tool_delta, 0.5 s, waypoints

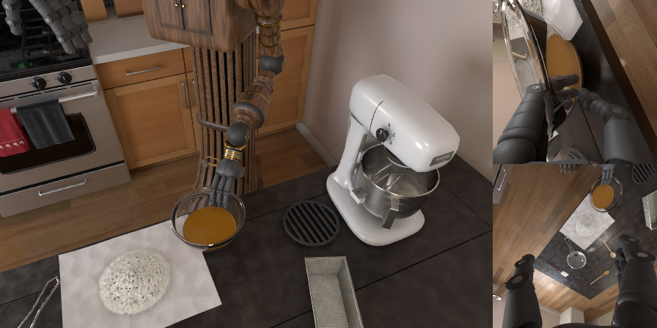R -374 289 647, 0 100 0, 93 0 -38, 126, tips 0 -75 145, 23 74 147, 0 74 147, -23 74 147. L -88 912 754, -24 65 -72, 21 76 62, 0, tips 0 13 144, 23 -6 145, 0 -4 145, -23 -8 145. Camera 961, 0 70 72, 100 0 0

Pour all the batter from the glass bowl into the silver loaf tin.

R501500500 L501492491502500500500t500472484i500514493m500511495r500515493
